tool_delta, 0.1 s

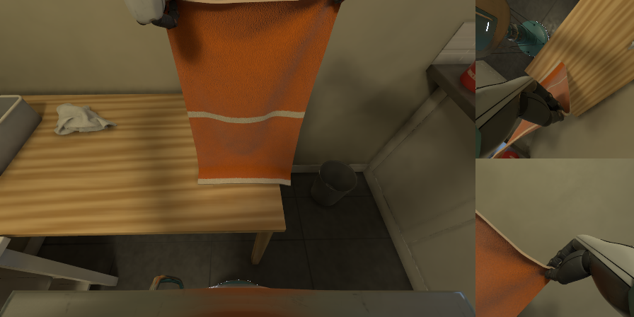R 169 117 428, -15 85 51, -15 -53 83, 0, tips 16 38 125, 22 50 125, 3 46 125. L -125 137 423, 11 46 88, -15 -87 48, 0, tips 14 -38 125, 22 -47 125, 3 -50 125. Base. Head 0 54. Camera 658, 0 81 58, 100 0 0

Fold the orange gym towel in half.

R500500500t503531485i497479490m502492495 L500500500t505469486i496519490m501509496 B500500500
